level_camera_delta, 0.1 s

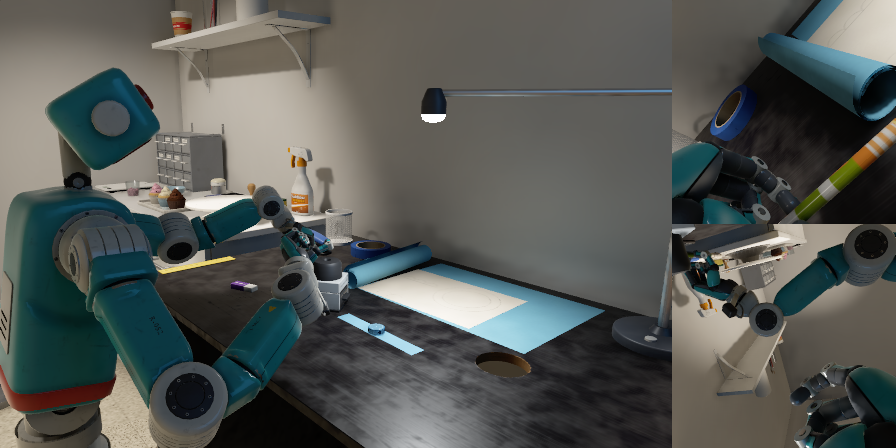R -35 205 823, 55 -40 73, -80 0 60, 34, tips 10 1 73, 10 61 74, 4 29 49, -6 27 43, -14 26 39. L -68 326 1122, 11 99 -2, -67 6 -74, 1, tips 11 -20 72, 13 -34 73, 4 -29 45, -7 -27 40, -14 -27 36. Camera 393, 0 22 98, 100 0 0

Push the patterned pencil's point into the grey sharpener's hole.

R500500500500500500501t500500500i500500500m500500500r500500499l500500500 L509453508513510501499t501496499i500504498m500500500r500500500l500500500
